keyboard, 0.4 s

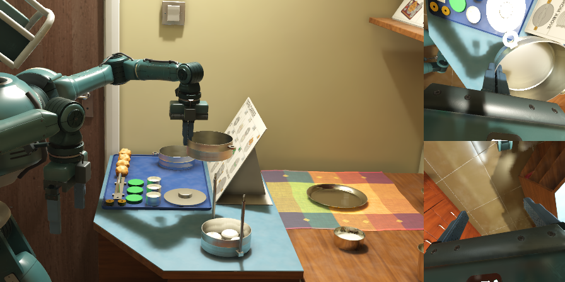R -264 522 1093, 1 100 0, 18 -1 98, 110. L -47 553 1701, 0 100 1, 99 0 15, 2. Base. Camera 797, 1 31 95, 100 -5 0

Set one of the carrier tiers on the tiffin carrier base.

L> d30 r16 s89 e14 x2
